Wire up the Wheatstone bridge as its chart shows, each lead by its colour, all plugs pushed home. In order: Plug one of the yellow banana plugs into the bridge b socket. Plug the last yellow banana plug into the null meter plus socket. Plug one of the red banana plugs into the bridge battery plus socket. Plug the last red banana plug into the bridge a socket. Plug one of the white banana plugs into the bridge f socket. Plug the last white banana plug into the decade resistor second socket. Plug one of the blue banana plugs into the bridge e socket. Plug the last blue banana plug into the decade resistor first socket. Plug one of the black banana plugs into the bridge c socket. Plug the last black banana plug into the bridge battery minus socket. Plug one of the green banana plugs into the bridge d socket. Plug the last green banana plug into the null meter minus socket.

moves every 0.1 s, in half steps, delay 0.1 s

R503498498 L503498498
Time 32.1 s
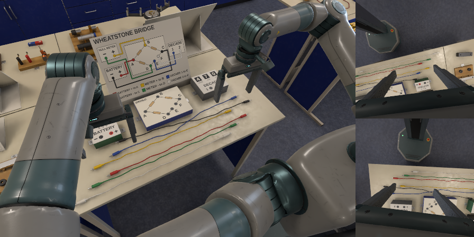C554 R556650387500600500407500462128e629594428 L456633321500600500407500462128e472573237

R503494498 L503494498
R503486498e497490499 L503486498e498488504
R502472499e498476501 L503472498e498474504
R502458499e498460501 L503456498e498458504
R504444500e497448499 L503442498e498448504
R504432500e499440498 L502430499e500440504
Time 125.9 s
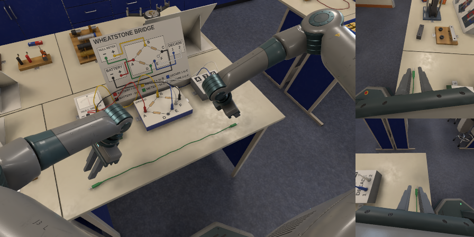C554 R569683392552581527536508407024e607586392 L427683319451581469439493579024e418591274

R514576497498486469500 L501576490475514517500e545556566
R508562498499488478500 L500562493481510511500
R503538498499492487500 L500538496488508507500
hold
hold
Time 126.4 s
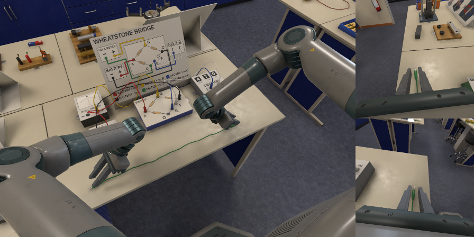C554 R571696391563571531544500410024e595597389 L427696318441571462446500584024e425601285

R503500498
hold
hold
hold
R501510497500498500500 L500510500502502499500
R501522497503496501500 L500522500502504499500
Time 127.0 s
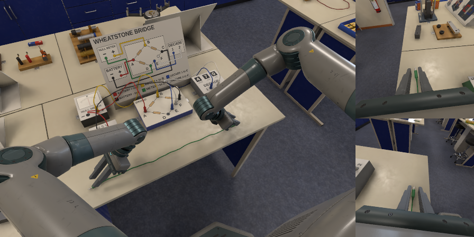C554 R571697391563571531545499411024e594598389 L427696318440571462446500584024e426602286

R501532497 L499532498500506500500
R501536497 L501536497
R501536497500498500500 L502536499
R502532499 L502532499
R502522499 L502522499
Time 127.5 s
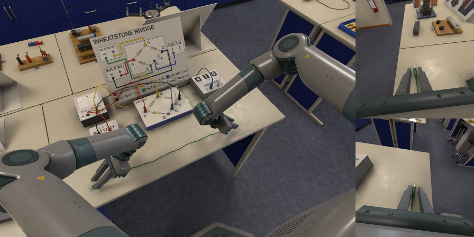C554 R571703391563571533546500411024e593602388 L427703318440571463448501586024e426605286

L503510498503500501500
L503502498
hold
L502498499500500500500
R502500499500500500476 L502498499500500500476
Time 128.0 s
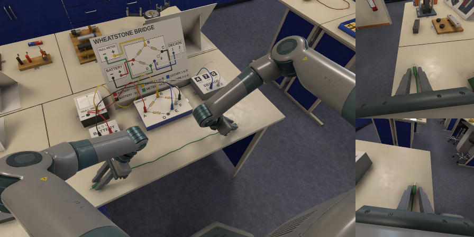C554 R571705391563571533547500412023e592604387 L427705318439571464448499586024e427607286

hold
hold
hold
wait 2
R499482498 L503480501
R494460497 L506460503
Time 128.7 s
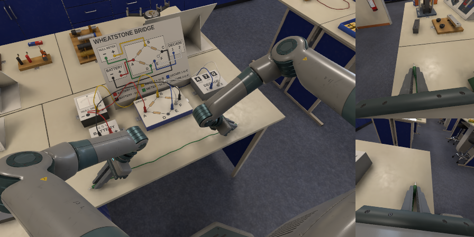C554 R571705391563570533547500412011e592604387 L427705318440571464448500586011e427607286

R487428494e494454506 L512428509
R480408489501502502500e492438507 L515408514502498499500
R470406487501506509500 L509404525507496496500e487436498
R460416486500510516500 L503416530513492490500
R455432489502514527500 L497432539521488484500
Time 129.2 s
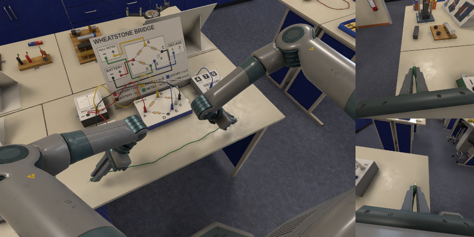C554 R567691390561572533546502411011e592595388 L429691321441573465448498585011e425600286

R450446489501518534500 L494446542528486480500
R447454491502520540500 L491454544533484477500
R442458492502522543500 L488458548534484476500
R439460491502522543500 L486458552534484476500
R438460492502522543500 L485458555534484476500
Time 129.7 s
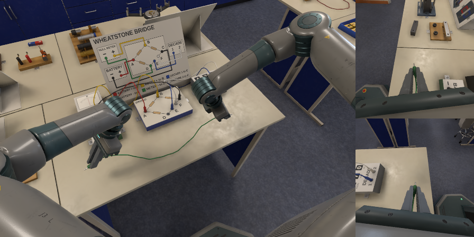C554 R557682388548584527534511407011e598587390 L427682328454585474440491579011e420591278

R438460492502520543500 L485458555534484476500
R438458492502520543500 L485458555534484476500
R436458493502520543500 L483456556534484476500
R436456493502522543500e530486504 L484456557534484476500
R436456493502522543500e527486503 L484454557534484476500
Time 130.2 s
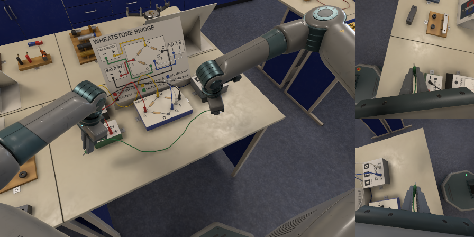C554 R543673387523595523514520403011e605583392 L423673341473596492428485568011e415588268

R436456493502522543500 L484454557536482475500
R436456493503520545500 L484454557536482475500
R436456493503520545500 L484454557536482475500
R436454493503520545500 L484452557535484477500
R435454496500522544500 L484452557535484477500
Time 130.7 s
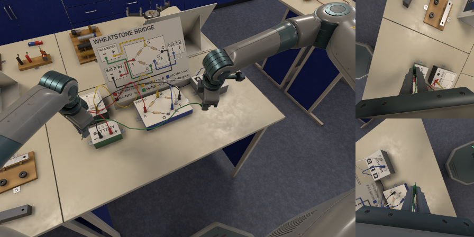C554 R530665385497597523493523403011e611581392 L420665352489599513418484555011e412587260

R437454495500522544500 L484452557534484476500e493502476
R438454496502522543500e517512502 L483454556534484476500
R439458498503520545500e517514502 L483458556534484476500e494508478
R443462501503520545500 L483460556534484476500
R446472503503520545500 L484470553534482476500
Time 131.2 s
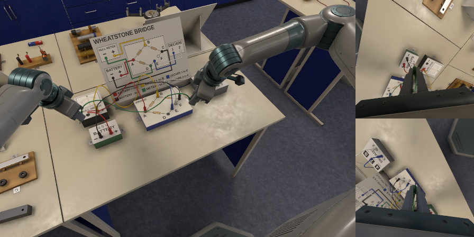C554 R517656385473593526472518406011e615582393 L416656364503593536410487542011e411587255

R448478506502520543500 L484472553536482475500
R446486510502520543500 L482480557535484477500
R443500517502520540500 L477492561534484478500
R439530530502518536500 L470518572529486481500
R441564545502514531500 L465546580525488483500
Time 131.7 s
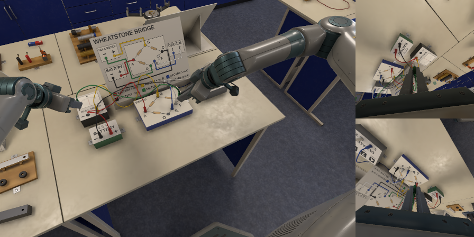C554 R505653387452582532455509411011e618590393 L412653375512582557404494529011e410593252

R448592555502512527500e495600487 L465572580522490485500
R459608558501510522500e496596484 L469588571519490489500
R472608551502508520500 L476590555514492492500
R482602538503506514500 L483588539511494496500
R491594524 L491584524508496498500
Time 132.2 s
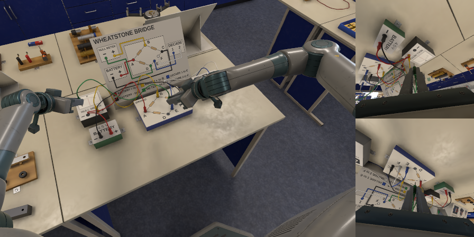C554 R496670397443574536448501415011e617608390 L405666389515573567403500523011e414605261

R496586514 L496582514
R499572505e492546486 L499570505e521540529
R501556502e494534490 L502554503
R503534501e494518494 L502532499
hold
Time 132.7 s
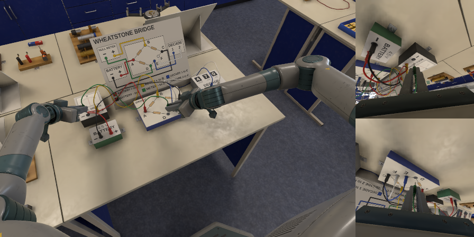C554 R494686400441571538446500416011e616620387 L404681392515570569402500521011e419615265

hold
hold
hold
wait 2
R503500501 L505500497
R504502500 L505502497
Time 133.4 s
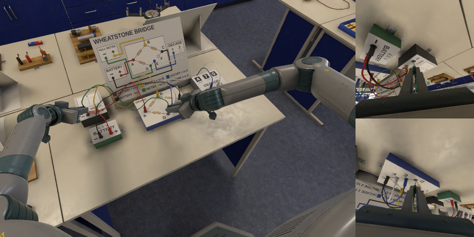C554 R494689400441571538446501416011e616621387 L403684392515570569402500521011e419616266

R504506500 L505506497
R504510500 L503508498
R503514498 L503510498
R502516499 L503512498
R502516499 L503514498
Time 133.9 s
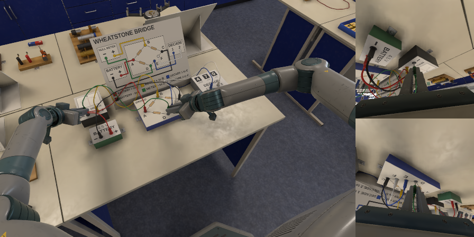C554 R494691400441571538446501416011e616622386 L404686392515570569402500521011e419617266

R503516498 L503514498
R503512498
L504510495
L504508495497500499500
R503506498497500499500
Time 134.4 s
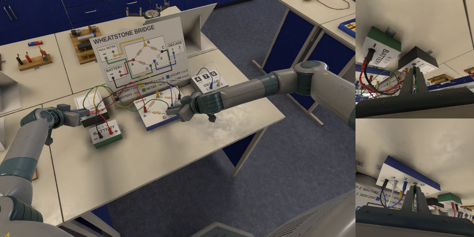C554 R494692400440570539446501416011e616624386 L404687392515570570402499521011e420619266

hold
hold
R503500498 L504500495
R503502498 L504500495
R503510498 L504508495
R503518498 L504518495
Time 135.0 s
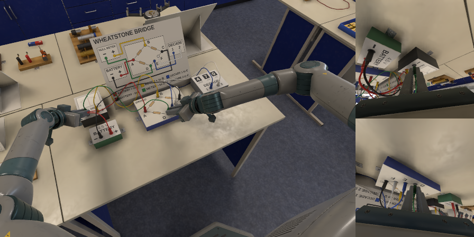C554 R494693400440571538446500416011e616624386 L404688392515570570402500521011e420619266

R503528498 L504528495
R503534498 L504534495
hold
hold
hold
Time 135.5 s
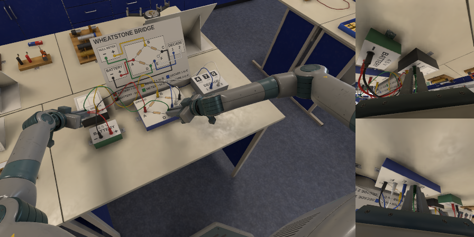C554 R494695400439569539446500416011e617627384 L404690392514569571402499520011e421621267

R503520498 L504520495
R503510498 L504508495
R503500498 L504500495
R503498498 L504498495
L504496495
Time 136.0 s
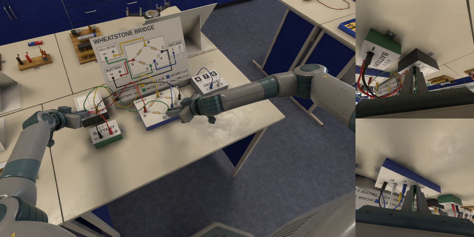C554 R494695400440570538446500416011e617626385 L404690392515569571402500521011e421621267

hold
hold
R503498498500500500513 L504496495498500501513
hold
hold
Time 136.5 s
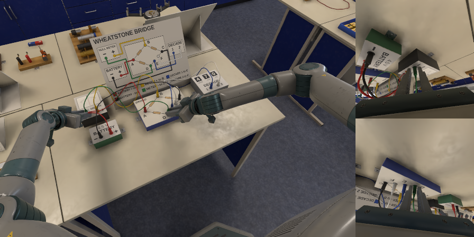C554 R494695400440571538446500416024e616626385 L404690392515570570402500521024e421620266

R503496498
hold
hold
R514484492e505488504 L501484486
R525470483e518480508 L498470471
R541452474e534472511 L493450451500500500500
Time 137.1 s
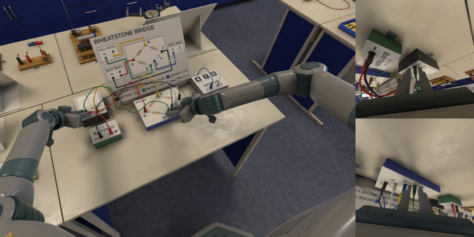C554 R495694400440571538446500416024e617625385 L404689391515570569402500521024e420620266

R554438465500500500540e545470511 L492436438500500500540
R564426459498500501540e555462512 L488424426500500500540
R571416455498500501537 L487414420500500500531
R578410451 L484408412
R581404449500500500500 L483404406e472444410
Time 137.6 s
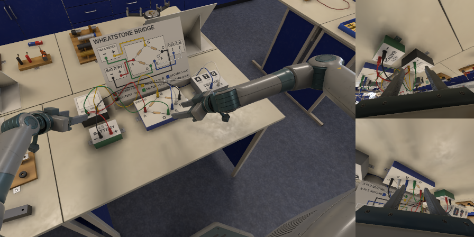C554 R505683394440571538446499416064e626619387 L401677380514570570402500520070e414612252

R580406450 L484404408
R574414453 L485412414
R561430463 L490428430
R548448470 L494446448
R530466483e517474502 L497466470
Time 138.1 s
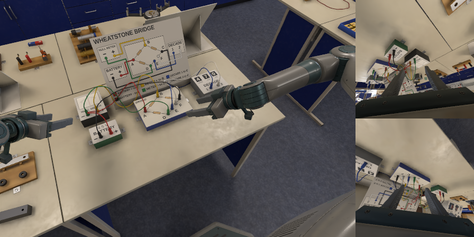C554 R520664384440570538446499416070e639610388 L397659362514570570402500520070e409602234

hold
hold
hold
hold
hold
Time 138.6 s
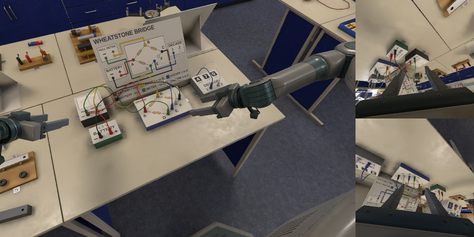C554 R523661382440571538446499416070e642607389 L397656359515571569402500521070e409600230

hold
hold
hold
hold
hold
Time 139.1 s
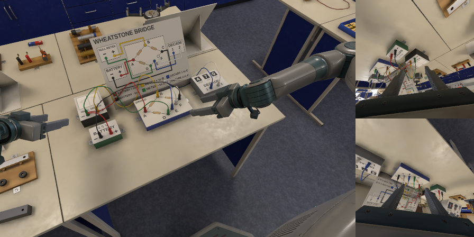C554 R523661382440571538446499416070e642607389 L397656359515571569402500521070e409600230

hold
hold
hold
hold
hold
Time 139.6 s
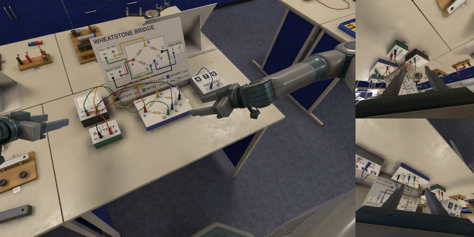C554 R523661382440571538446499416070e642607389 L397656359515571569402500521070e409600230

done
